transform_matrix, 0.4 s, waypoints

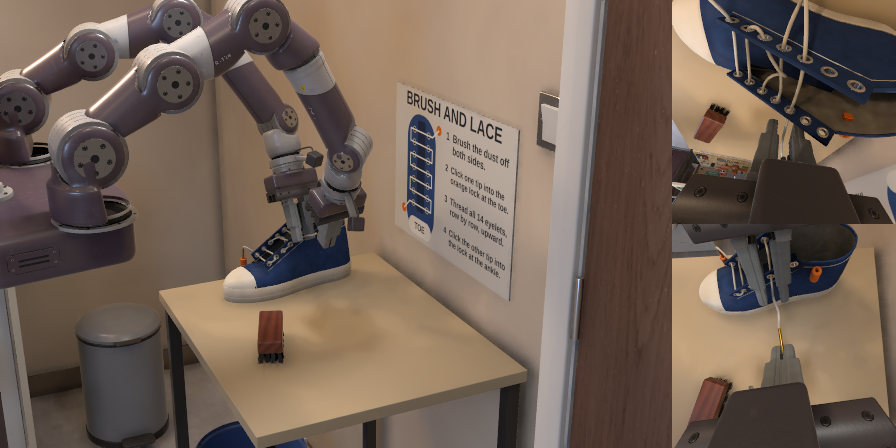R 503 -148 146, 7 47 -88, 100 -2 7, 2. L 504 -59 124, -2 -42 -91, 100 -3 0, 16. Base. Camera -353 -1557 782, 50 80 -35, 85 -53 -1
right matrix: -0.012 0.997 0.070 0.503 0.881 -0.022 0.473 -0.148 0.473 0.067 -0.879 0.146; gripper: 0.002
left matrix: 0.023 1.000 -0.015 0.504 0.907 -0.027 -0.421 -0.059 -0.421 -0.004 -0.907 0.124; gripper: 0.016
base: 0.000 0.000 0.000

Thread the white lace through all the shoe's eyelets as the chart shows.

right matrix: -0.012 0.997 0.070 0.502 0.881 -0.022 0.473 -0.147 0.473 0.068 -0.878 0.145; gripper: 0.000
left matrix: 0.023 1.000 -0.014 0.504 0.907 -0.027 -0.421 -0.059 -0.421 -0.003 -0.907 0.124; gripper: 0.000
base: 0.000 0.001 0.000
